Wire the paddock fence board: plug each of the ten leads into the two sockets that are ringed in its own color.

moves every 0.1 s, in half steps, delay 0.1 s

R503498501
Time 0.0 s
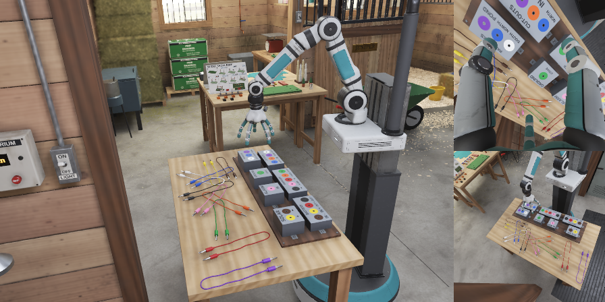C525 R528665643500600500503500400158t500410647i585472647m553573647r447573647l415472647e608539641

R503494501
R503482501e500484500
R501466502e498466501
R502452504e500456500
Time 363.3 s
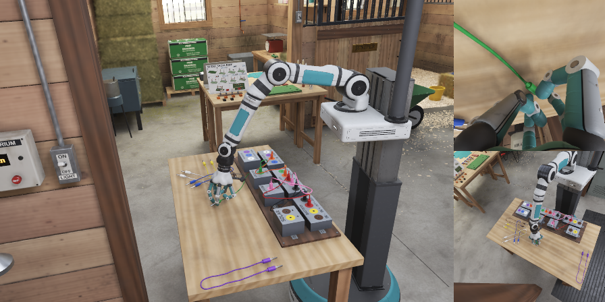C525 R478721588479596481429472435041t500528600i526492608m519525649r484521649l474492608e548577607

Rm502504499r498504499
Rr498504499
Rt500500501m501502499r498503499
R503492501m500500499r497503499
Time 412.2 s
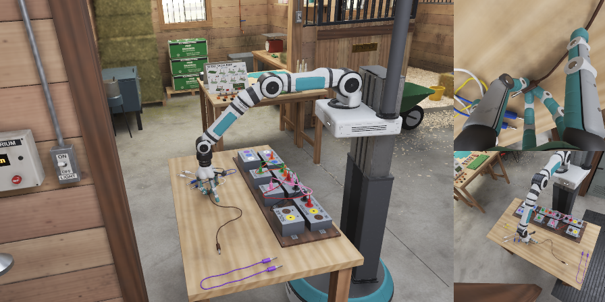C525 R464720608500600500402500480010t500486646i598468641m507510646r493510645l400467640e542593619

hold
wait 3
Rt500517490m494487492r506487492
Rt500501500i501500500m500499500r500499500
Rt500499500m501500500r499500500
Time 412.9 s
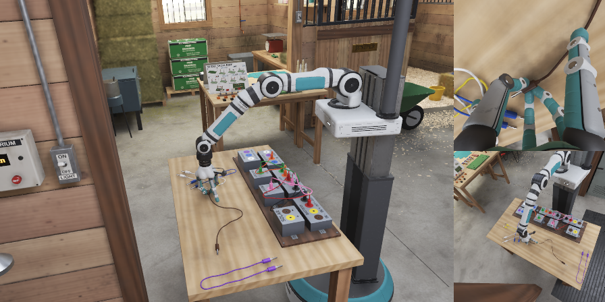C525 R464720608500600500402500480011t500486646i598468641m507511646r493510646l400467640e542593619

Rm501500499r499500499
Rt500500499m501500499r499500499
Rt500500499i499500501m501501500r499501500
Rt500496499i500500501m504504500r496504500l499500499
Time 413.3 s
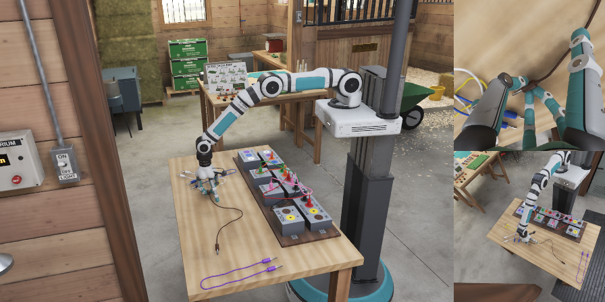C525 R464720608500600500402500480015t500483647i599468641m508512646r492512646l400467640e542593619

Rt500491499i507498495m507509500r494508500l494498495
Rt500488500m508511500r493510500l493498494
Ri512496491r494509501l491497493
Rt500495501i508497493m504505501l492497493
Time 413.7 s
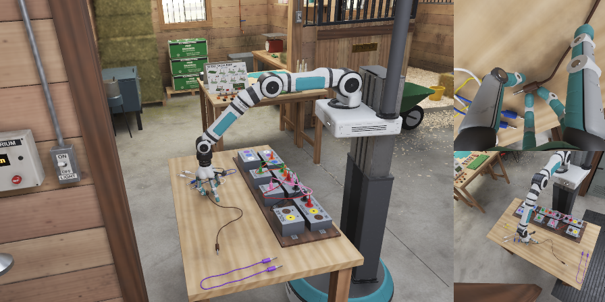C525 R464720608500600500402500480034t500474646i604467637m515520646r486519646l395466636e542593619

Ri507497493l494498495
Ri505498496
Rl497499497
R502494504l498500498
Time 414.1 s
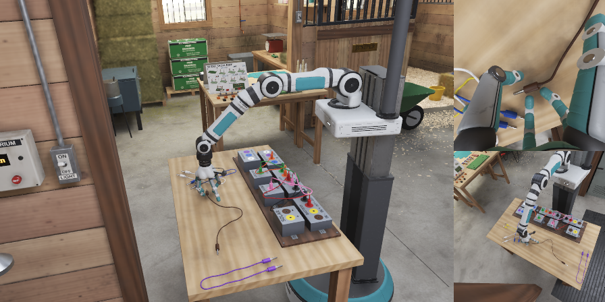C525 R464720608500600500402500480042t500471647i612463630m517523646r483523646l388464630e542593619

R502486504l499500499
R503464503l498500498
R503434501l497499497
R501414502
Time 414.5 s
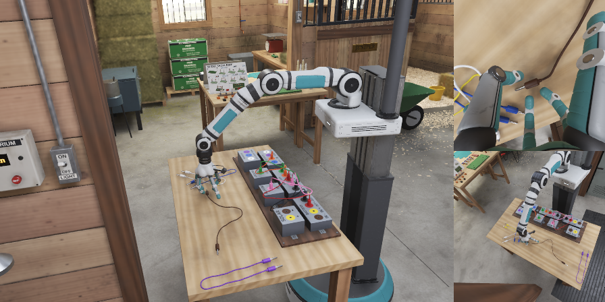C525 R464715608500600500402500480042t500471647i612463629m517523646r483523646l389464631e543590619

R503410501
R503430503l498499498
R503466501
hold
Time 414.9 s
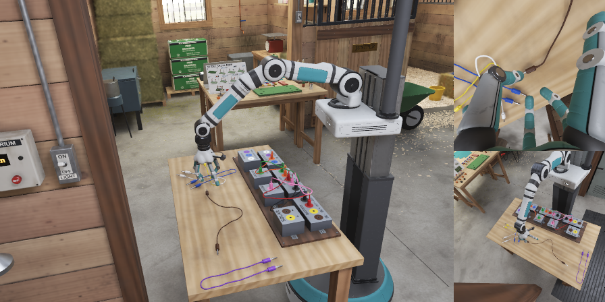C525 R464699608500600500402500480042t500471647i613463629m517523646r483523646l387463629e545575619

hold
hold
Rt500503500i496502503m500500501r500500501l504502504
Rt500514500i477509517m499500504r501500504l518507514
Rt500534496i446521527m498498506r503498506l552521527
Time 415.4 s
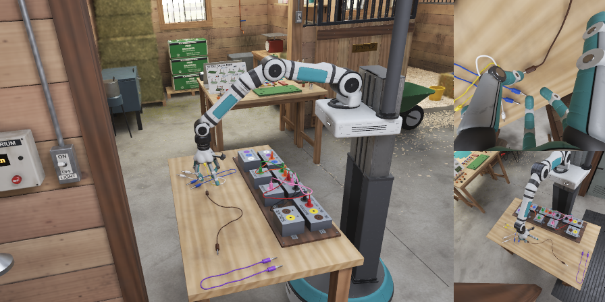C525 R464699608500600500402500480042t500472647i610464631m517524647r483524647l388464630e545575619

Rt500546488i427528523m497497507r504498507l574530524
Rt500540484i432525512r504498505l570528513
hold
Rm498498501
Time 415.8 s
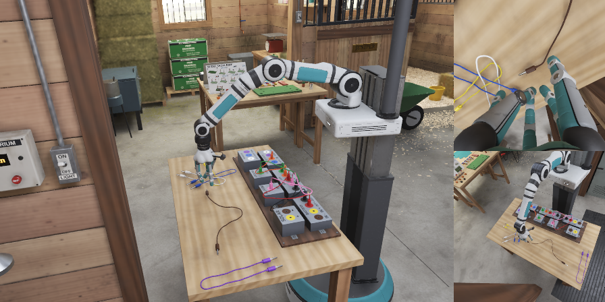C525 R464699608500600500402500480031t500514639i548488658m516523655r485524655l450489657e545575619

Rt500501499i491503498m499498500r502498499l509503498
Rt500494505i489502491m494491491r504493492l514502490
Rt500486510i494499476m497496476r501495476l507498476
Rt500483511i501496459m502502459r499498460l500494460
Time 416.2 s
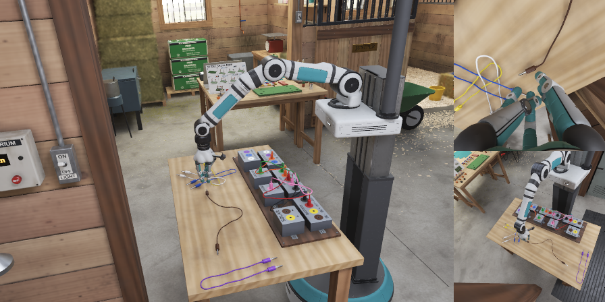C525 R464699608500600500402500480029t500522633i523496654m513518654r489520654l476498654e545575619

Rt500484510i508495464m505508465r494506461l492493465
Rt500487509
Rt500491505r499504488
Rt500494503i504498497m502503497r498504497l496499497
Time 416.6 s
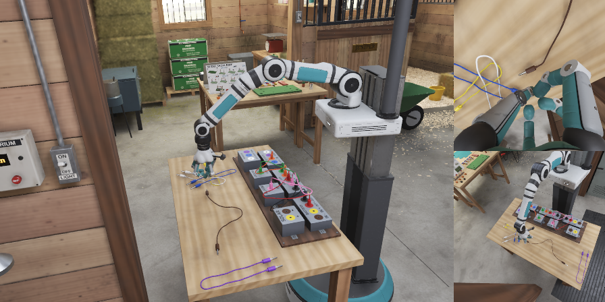C525 R464699608500600500402500480019t500506644i523493613m514519614r486518611l478493613e545575619

Ri502499496m502502497r499502499l498499496
R502496504494504502500m501501496
R503494503483514507500i500500498
R503494503475520513500
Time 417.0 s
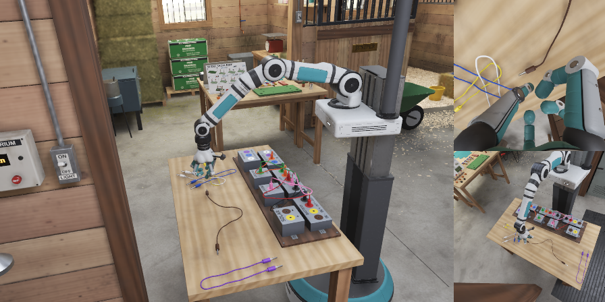C525 R464699608500600498402499481020t500500647i526492608m516522610r484521608l475492609e545575620

R502496499473522514500
R502498499476526515500
R503500497479528516500
R503500497480528515500
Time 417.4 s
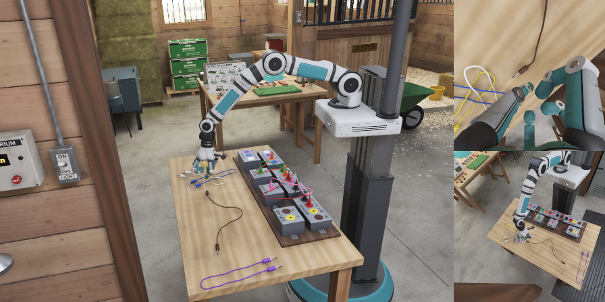C525 R463699607486597480401486503020t500500647i526492608m516522608r484522608l475491608e547567625

R503502497485528515500
R502502495489530516500
R504502494492532517500
R504502494496534517500
